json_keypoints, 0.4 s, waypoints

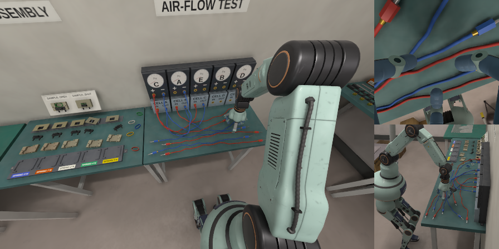R 440 -168 52, -7 -6 -100, -83 -55 9, 52, tips 0 -35 139, 29 16 136, -29 17 136. Base. Head -10 54. Camera 46 198 693, 58 -10 -81, -17 -98 0
{"arm": {"points": [448.0, -160.3, 171.0, 470.0, -148.1, 48.3, 410.2, -187.6, 54.8], "thumb": [0.0, -35.3, 138.5], "index": [28.8, 16.5, 135.7], "middle": [-28.9, 16.7, 135.5]}, "base": [0.0, 0.0, 0.000], "head": [-0.175, 0.943]}

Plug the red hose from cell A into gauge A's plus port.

{"arm": {"points": [435.5, -161.3, 176.2, 482.7, -144.4, 64.1, 441.2, -174.3, 54.2], "thumb": [0.0, -27.7, 132.7], "index": [20.1, 11.4, 132.3], "middle": [-20.2, 11.6, 132.2]}, "base": [-0.1, -0.1, 0.000], "head": [-0.177, 0.940]}
